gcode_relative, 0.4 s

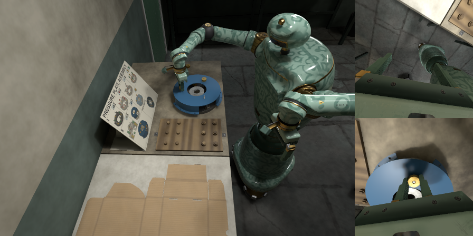R 569 -181 85, 0 0 -100, 15 -99 0, 27. L 285 379 220, 0 0 -100, 0 -100 0, 110. Base. Camera 661 785 925, -3 -66 -75, -99 14 -8

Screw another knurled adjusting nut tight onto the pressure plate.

T1 G91 G1 X0.3 Y-0.4 Z-0.1 A-0.1 B0.0 C-51.4 S0.3
